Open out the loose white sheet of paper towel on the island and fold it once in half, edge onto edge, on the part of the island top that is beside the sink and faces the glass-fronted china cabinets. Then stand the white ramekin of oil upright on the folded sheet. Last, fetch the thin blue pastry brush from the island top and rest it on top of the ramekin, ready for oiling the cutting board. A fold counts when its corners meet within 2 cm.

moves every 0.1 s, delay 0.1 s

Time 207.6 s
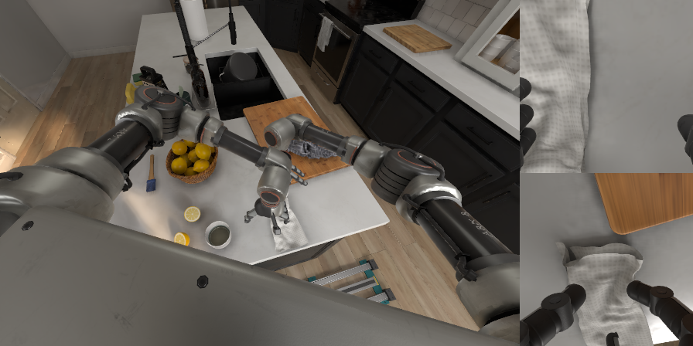C556 R521663346505598480600496505033t500474645i523602629m500525647r477601631e582590305 L504664312496600500401496484119t500569645i523433647m500432646r477432646e435576346 E515556

R517497502500517501500 L461487487500492498500
R517497502500517501500 L458491486499494498500
R517497502500517502500e520506491 L459495486499496499500
R515497501500515501500 L460498487
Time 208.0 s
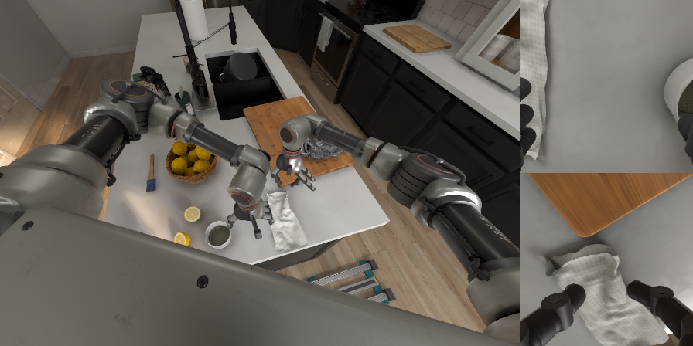C556 R529662347497598480598499479033t500474645i523602629m500525647r477601631e591591302 L488659307500600500403500475119t500569645i523433647m500432646r477432646e417573344 E515556

R512499500500511501500 L461500487
R506500500500506501500 L462502488
L464503489500500500500
R500500501 L471502492
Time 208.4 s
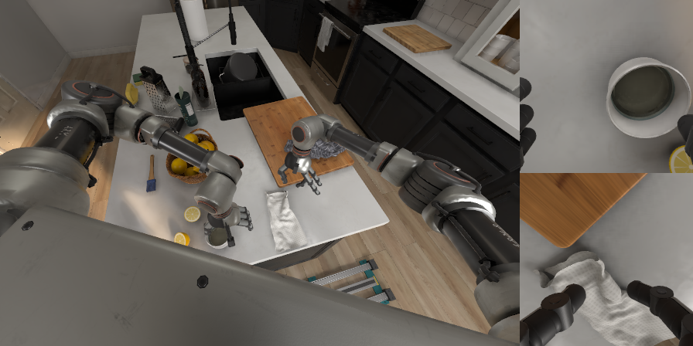C556 R532661347493598481594500466033t500474645i523602629m500525647r477601631e595592300 L473659302500600500404500474119t500569645i523433647m500432646r477432646e405572341 E515556

L481501494
L492500497
L499500500
R501500500
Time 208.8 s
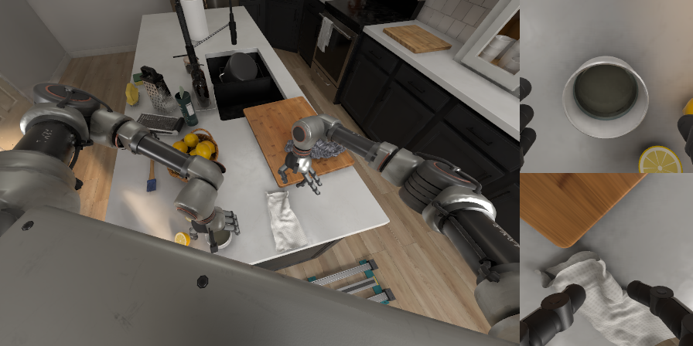C556 R533661347493598481594500466033t500474645i523602629m500525647r477601631e595592300 L464659299500600500404500474119t500569645i523433647m500432646r477432646e397571337 E515556

hold
R500499500500501500500t500497500m500503500 L500502500
R502497502500505499500t500491500m500509500 L499507501
R505496505501509499500t500486500m500514500 L499512503
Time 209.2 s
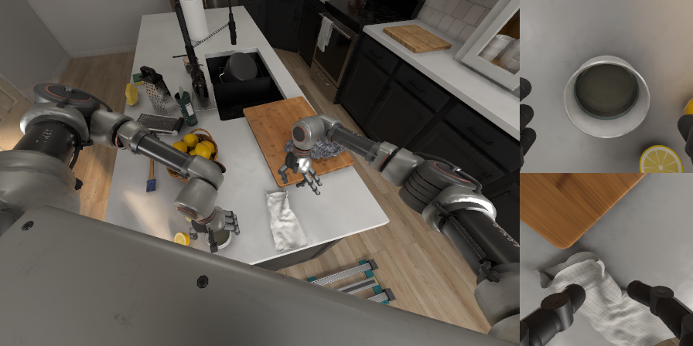C556 R533661347492598481594500465034t500473645i523602629m500525647r477601631e595592300 L464660299500600500404500474119t500569645i523433647m500432646r477432646e396571337 E515556

R508495507502513499500t500483500m500517500 L500517503
R509494507502515499500t500481500m500518500 L500520502
R509493507501516499500t500480500m500518500 L500521500
R508493507501516499500t500483500m500515500 L500519500
